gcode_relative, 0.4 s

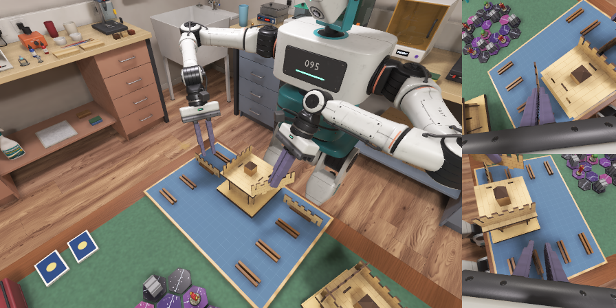R 449 -171 135, 21 43 -88, 89 -46 -1, 24. L 420 91 160, 47 -7 -88, -44 -88 -16, 3. Base. Camera 833 324 730, -51 -50 -70, -69 72 -2

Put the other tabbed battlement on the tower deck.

T1 G91 G1 X-5.9 Y-24.1 Z-31.6 A0.3 B-0.2 C16.2 S24.5
T2 G91 G1 X-11.5 Y-33.1 Z0.1 A1.5 B-2.1 C16.0 S0.0
